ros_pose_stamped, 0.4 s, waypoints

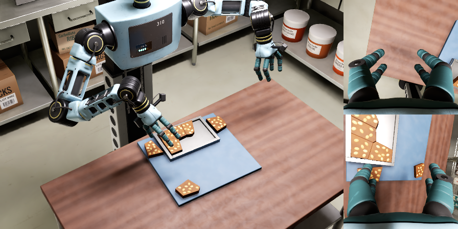R 453 -164 143, 39 35 -85, 90 4 43, 112, tips 19 -66 131, 19 66 131, -19 66 131, -19 -66 131. L 446 341 200, 35 9 -93, 26 -97 0, 66, tips 19 41 131, 19 -41 131, -19 -40 131, -19 40 131. Base. Camera 1332 -731 1236, -60 41 -69, 56 83 1
right_pose: {position: {x: 0.4529, y: -0.1642, z: 0.1431}, orientation: {x: 0.637, y: 0.721, z: 0.272, w: 0.033}}
right_gripper: {position: 0.1117}
right_thumb: {thumb_x: 0.0186, thumb_y: -0.0660, thumb_z: 0.1311}
right_index: {index_x: 0.0186, index_y: 0.0658, index_z: 0.1312}
right_middle: {middle_x: -0.0186, middle_y: 0.0658, middle_z: 0.1312}
right_ring: {ring_x: -0.0186, ring_y: -0.0659, ring_z: 0.1311}
left_pose: {position: {x: 0.4458, y: 0.3413, z: 0.1997}, orientation: {x: -0.974, y: -0.129, z: -0.184, w: 0.023}}
left_gripper: {position: 0.0658}
left_thumb: {thumb_x: 0.0186, thumb_y: 0.0411, thumb_z: 0.1310}
left_index: {index_x: 0.0186, index_y: -0.0409, index_z: 0.1312}
left_middle: {middle_x: -0.0186, middle_y: -0.0400, middle_z: 0.1311}
left_ring: {ring_x: -0.0186, ring_y: 0.0400, ring_z: 0.1310}
base: {forward: 0.0000, left: 0.0000, turn_left: 0.000}

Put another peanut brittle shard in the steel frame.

right_pose: {position: {x: 0.3929, y: -0.1632, z: 0.1138}, orientation: {x: 0.731, y: 0.654, z: 0.144, w: -0.129}}
right_thumb: {thumb_x: 0.0186, thumb_y: -0.0658, thumb_z: 0.1312}
right_index: {index_x: 0.0186, index_y: 0.0657, index_z: 0.1312}
right_middle: {middle_x: -0.0186, middle_y: 0.0657, middle_z: 0.1312}
right_ring: {ring_x: -0.0186, ring_y: -0.0657, ring_z: 0.1312}
left_pose: {position: {x: 0.4459, y: 0.3411, z: 0.1998}, orientation: {x: -0.974, y: -0.129, z: -0.183, w: 0.023}}
left_thumb: {thumb_x: 0.0186, thumb_y: 0.0413, thumb_z: 0.1310}
left_index: {index_x: 0.0186, index_y: -0.0408, index_z: 0.1312}
left_middle: {middle_x: -0.0186, middle_y: -0.0401, middle_z: 0.1311}
left_ring: {ring_x: -0.0186, ring_y: 0.0398, ring_z: 0.1311}
base: {forward: -0.0001, left: -0.0001, turn_left: 0.000}
